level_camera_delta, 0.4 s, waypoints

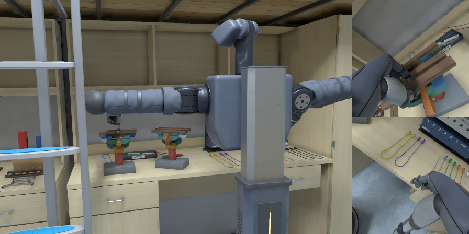R 532 321 1480, -17 96 -21, -41 12 91, 96, tips 15 -12 123, 21 106 124, 4 106 125, -13 107 122, -28 104 102. L -313 234 1505, -5 98 21, 23 22 -95, 5, tips 16 -33 125, 16 -62 126, 7 -44 67, -10 -41 60, -22 -40 54. Base. Camera 478, 0 11 99, 100 2 0

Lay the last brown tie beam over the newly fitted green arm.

R500500500500500500500t500500500 L500506497504504502495t500494499i501507498m500500501r500501501l501500501 B500500500
